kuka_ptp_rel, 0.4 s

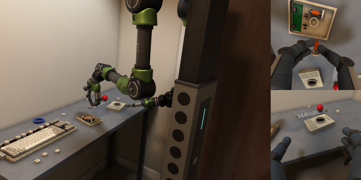R joints -93 -35 98 -93 -51 -143, 289 -59 895, 94 -4 -34, -5 -100 -1, 111, tips 0 -65 145, 12 64 147, -12 64 147. L joints -14 -12 109 -14 -59 -159, 449 151 896, 0 0 -100, 100 7 0, 8, tips 0 11 145, 12 -11 146, -12 -17 147. Torso joints 748. Base. Camera -537 1038 1417, 58 -76 -30, -78 -62 8

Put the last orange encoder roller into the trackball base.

R: PTP_REL {A1 0.11, A2 0.00, A3 -0.01, A4 -0.06, A5 0.11, A6 0.03}
R: GRIP(111.5)
L: PTP_REL {A1 4.34, A2 -3.38, A3 -4.55, A4 3.64, A5 8.64, A6 -5.26}
L: GRIP(0.0)
